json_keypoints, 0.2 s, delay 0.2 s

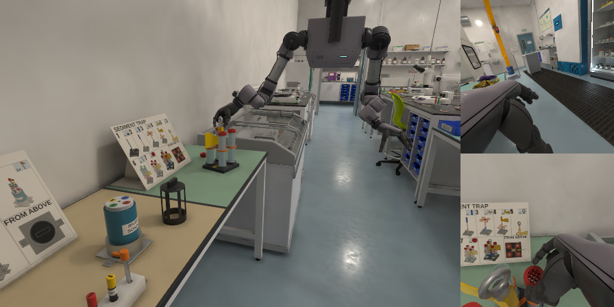R 420 -535 1013, 52 -15 -84, -39 -92 -8, 26, tips 14 17 125, 23 73 126, 5 43 71, -11 40 63, -27 37 57. L 325 315 931, 44 12 -89, -16 -96 -21, 96, tips 15 12 123, 26 -105 124, 5 -106 125, -16 -106 122, -40 -102 103. Base. Camera 1740 -61 1284, -91 -29 -29, -30 95 0
{"right": {"points": [357.1, -517.1, 1113.9, 428.5, -514.1, 1014.9, 410.7, -556.2, 1011.4], "thumb": [14.3, 17.4, 124.7], "index": [22.8, 73.2, 125.9], "middle": [5.0, 43.3, 71.4], "ring": [-11.3, 39.9, 63.4], "little": [-27.0, 37.4, 57.3]}, "left": {"points": [272.3, 300.5, 1037.8, 315.8, 259.3, 918.7, 334.7, 371.0, 943.4], "thumb": [15.0, 12.0, 123.1], "index": [25.9, -105.4, 124.4], "middle": [5.0, -106.2, 125.3], "ring": [-16.1, -106.4, 121.7], "little": [-39.7, -102.0, 103.2]}, "base": [0.0, 0.0, 0.000]}

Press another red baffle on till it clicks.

{"right": {"points": [357.1, -517.1, 1116.0, 426.6, -518.5, 1016.5, 412.5, -551.8, 1013.7], "thumb": [14.8, 24.1, 124.6], "index": [22.8, 71.0, 125.9], "middle": [5.0, 43.7, 75.1], "ring": [-11.3, 39.8, 66.8], "little": [-27.0, 38.3, 59.5]}, "left": {"points": [272.3, 300.7, 1037.8, 315.7, 259.6, 918.7, 334.6, 371.3, 943.5]}}
